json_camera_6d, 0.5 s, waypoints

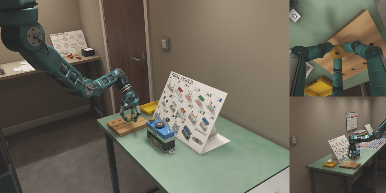R -68 117 1436, 8 91 41, -80 -18 57, 23, tips 0 -20 152, 17 10 152, -18 10 151. Base. Camera 746, -7 -92 -39
{"arm": {"position": [-0.068, 0.117, 1.436], "rotation": [-0.594, 0.374, -0.712, -0.800, -0.184, 0.571], "gripper": 0.023, "thumb": [0.000, -0.020, 0.152], "index": [0.017, 0.010, 0.152], "middle": [-0.018, 0.010, 0.151]}, "base": [0.000, 0.000, 0.000]}

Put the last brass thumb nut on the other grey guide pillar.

{"arm": {"position": [0.021, 0.080, 1.302], "rotation": [-0.404, 0.479, -0.779, -0.901, -0.060, 0.430], "gripper": 0.008, "thumb": [0.000, -0.008, 0.146], "index": [0.003, 0.001, 0.144], "middle": [-0.004, 0.002, 0.144]}, "base": [0.000, 0.000, 0.000]}
